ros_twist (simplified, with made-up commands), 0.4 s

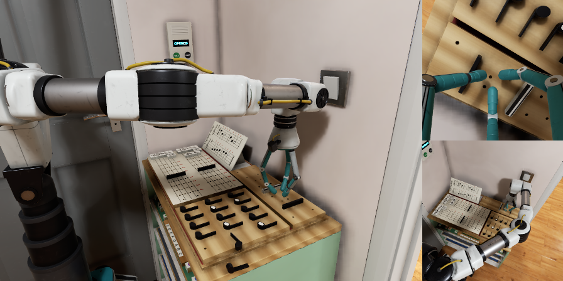R 694 -301 844, -1 0 -100, -5 100 1, 20, tips 0 -16 199, 14 9 199, -14 8 199. Base. Camera 280 -841 1249, 33 88 -34, 93 -37 -5

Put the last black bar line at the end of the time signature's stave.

twist: {linear: {x: 0.032, y: -0.040, z: -0.012}, angular: {x: 0.00, y: 0.00, z: 0.00}}
gripper: {position: 0.020}
thumb: {thumb_x: 0.000, thumb_y: 0.000, thumb_z: 0.000}
index: {index_x: 0.000, index_y: 0.000, index_z: 0.000}
middle: {middle_x: 0.000, middle_y: 0.000, middle_z: 0.000}
cmd_vel: {linear: {x: 0.000, y: 0.000}, angular: {z: 0.000}}
